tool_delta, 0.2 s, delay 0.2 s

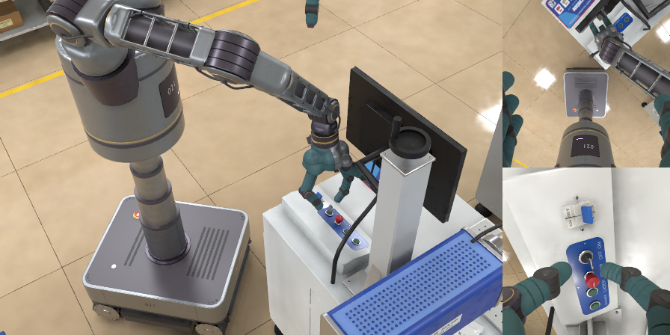R 160 1474 1298, 6 99 -15, 92 0 39, 42, tips 0 -37 232, 37 163 208, 0 34 234, -37 163 207. L 129 809 1446, 0 100 0, -23 0 -97, 202, tips 0 120 232, 37 -117 234, 0 -117 234, -37 -117 234. Camera 2365, -5 71 70, 100 6 0

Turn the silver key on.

R519437454501500500507t500496500i500501499m500503500r500501499 L500500500500500500500
